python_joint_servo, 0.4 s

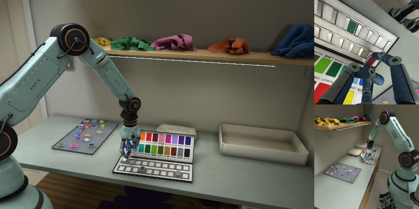R joints 36 35 107 8 34 -133, 378 -285 877, 0 1 -100, -2 100 1, 34, tips 0 28 102, 21 11 147, -20 11 147. Torso joints 289. Base. Camera -494 -592 1476, 91 20 -36, 22 -98 2
arm.servo_j([0.624, 0.605, 1.859, 0.136, 0.590, -2.323])
arm.gripper.move(0.034)
arm.move_thumb(0.000, 0.028, 0.102)
arm.move_index(0.021, 0.011, 0.147)
arm.move_middle(-0.020, 0.011, 0.147)
torso.move(0.289)
base.move(0.000, 0.000, 0.000)

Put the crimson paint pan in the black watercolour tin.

arm.servo_j([0.745, 0.743, 1.590, 0.123, 0.720, -2.472])
arm.gripper.move(0.020)
arm.move_index(0.011, 0.010, 0.144)
arm.move_middle(-0.010, 0.010, 0.144)
